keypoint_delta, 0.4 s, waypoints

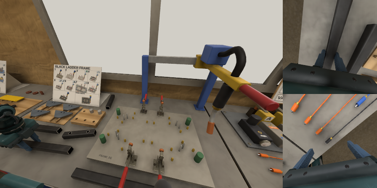R 517 391 -23, 0 100 1, 76 0 -65, 110. L -523 452 251, 0 100 -1, 11 1 99, 30. Base. Camera 464, 0 54 84, 100 0 0

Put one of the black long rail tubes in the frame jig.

R500500500 L515436505499499490502500511 B500500500
